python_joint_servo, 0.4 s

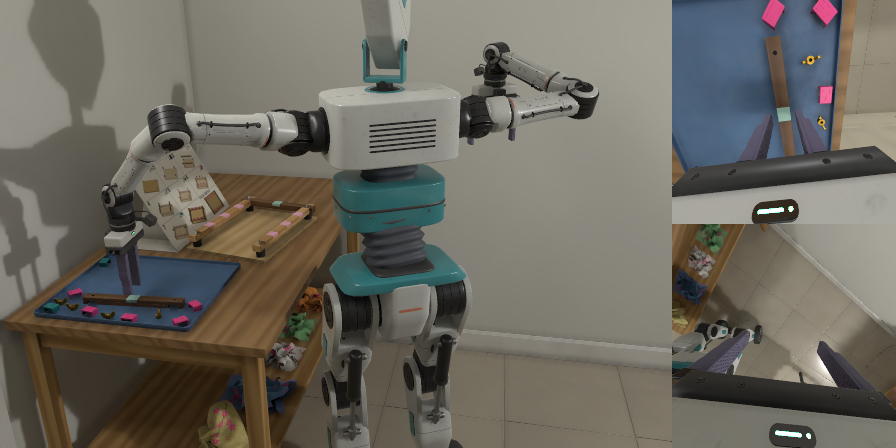R joints 51 93 -28 119 -76 109 -151, 310 -429 1077, 0 0 -100, 0 -100 0, 128. L joints 53 113 -99 88 111 -48 -147, 145 679 821, 0 0 -100, -92 39 0, 42. Torso joints 392. Base. Camera -1529 538 1623, 90 -23 -38, -25 -97 -3
right.servo_j([0.892, 1.629, -0.495, 2.084, -1.334, 1.895, -2.628])
right.gripper.move(0.128)
left.servo_j([0.921, 1.968, -1.735, 1.530, 1.930, -0.831, -2.571])
left.gripper.move(0.042)
torso.move(0.392)
base.move(0.000, 0.000, 0.000)

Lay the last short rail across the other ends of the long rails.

left.servo_j([0.928, 1.890, -1.821, 1.469, 1.964, -0.753, -2.591])
